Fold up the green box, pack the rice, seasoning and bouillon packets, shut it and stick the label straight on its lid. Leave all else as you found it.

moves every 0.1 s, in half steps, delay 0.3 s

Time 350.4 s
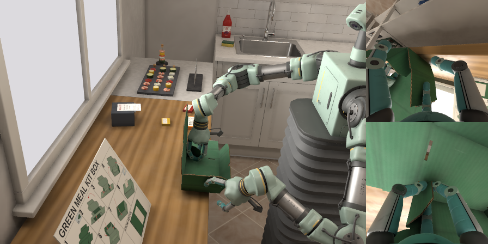C529 R527716570497600499471498404000t500492645i503505645m494504645e571645625 L545708499457573553492556417094t500518647i571459646m444465647e623684428

L445486554494494503500m498505498e434524566
L437486551492508493500m497506498e404498546
L443486550488518484500m496504497e388480537
L454488543482524480500i498499501m497500498
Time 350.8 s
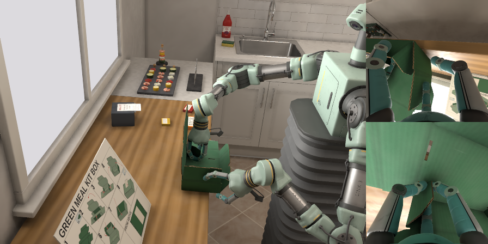C529 R527716570497600499471498404000t500492645i503505645m494504645e571645625 L543706507444570545503556417094t500518647i571459646m445466647e626693439

L468490535474526480500i496498502m498494500
L478494526470526480500i494497503m501489501
L483496525466524478500i491497503m506489502
L486498524466522475500i489497503m507490503
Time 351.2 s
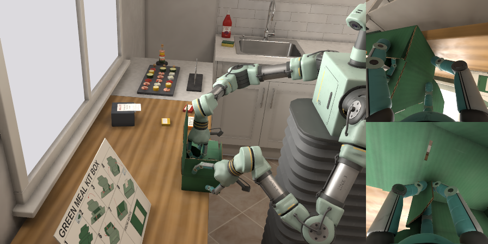C529 R527716570497600499471498404000t500492645i503505645m494504645e571645625 L534705515455577545498549413095t500518647i573460646m441473645e609691446

L486500524465518473500
L490502522463510472500
L493502519463504472500i503502499m500505500
L495504516461498472500i507502496m498508498
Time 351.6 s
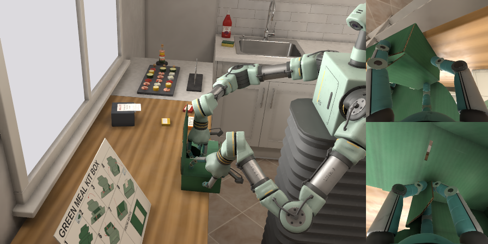C529 R527716570497600499470498404000t500492645i503505645m494503645e571645625 L532704518470589534491532406095t500518647i570457647m443464647e592682450

L497506512461492472500i509503496m495509498
L499510509461488472500i504501498m496509498
L499510506464486474500i498499500
L499508502473490482500t500498499i495499502m500504501
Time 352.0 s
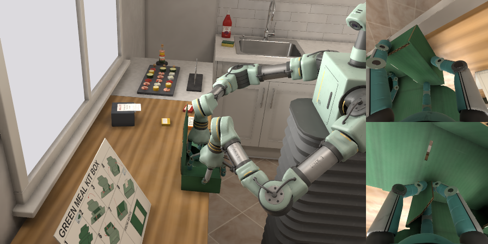C529 R527716570497600499471498404000t500492645i503505645m494504645e571645625 L532704521485598514491513401095t500518647i573460646m443468646e577672456

L500506500485494489500t500496498i496499502m503500503
Lt500495497m508497503
Lt500494497i497500502m511494504
Li494501502m512493503
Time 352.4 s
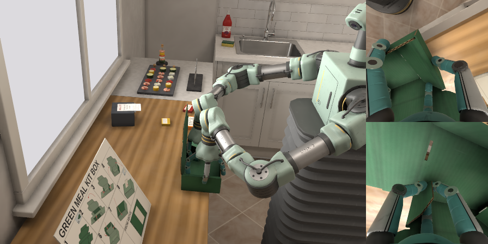C529 R527716570497600499471498404000t500492645i503505645m494504645e571645625 L532704521496600494498494400096t500519647i573459645m441472645e567661464

hold
L503514502496504491500
L504530505492512482500e497510529
L510540506482512476500t500502502i499501501m488507497e490504545
